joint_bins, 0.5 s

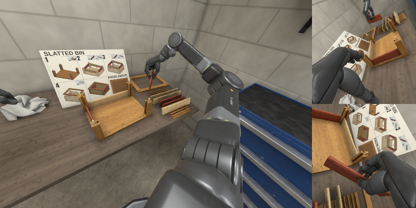R joints -21 96 48 77 113 -79 -38, 455 -550 189, 0 -1 -100, 86 50 0, 3, tips 16 37 124, 25 55 125, 4 55 125, -10 43 56, -22 42 51. L joints 88 21 -45 69 105 -82 -44, 578 21 213, 1 -35 -94, -2 94 -35, 96, tips 15 12 123, 21 -106 124, 4 -106 125, -13 -107 122, -28 -104 102. Torso joints 185. Base. Head -54 36. Camera 124 -74 476, 37 -66 -65, -80 -58 13

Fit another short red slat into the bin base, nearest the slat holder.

107 153 125 116 176 117 65 0 128 128 128 128 129 129 128 128 128 128 128 128 128 128 128 128 128 128 128 128 128 128 255 128 128 128 128 128 128 128 128 128 128 128 128 128 128 128 128 128 128 128 128 128
